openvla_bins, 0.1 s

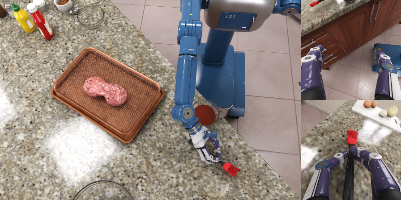R 262 228 1040, 60 76 25, -53 61 -59, 8, tips 0 -15 145, 12 5 145, -12 15 147. L 678 -15 1118, -72 44 53, -6 -80 59, 126, tips 0 75 145, 12 -74 147, -12 -74 147. Camera 1098, -5 -42 -91

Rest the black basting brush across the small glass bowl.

127 126 125 128 128 128 0 128 128 128 128 128 128 128 128 128 128 128 128 128 128 128 255 128 128 128 128 128 128 128 128 128
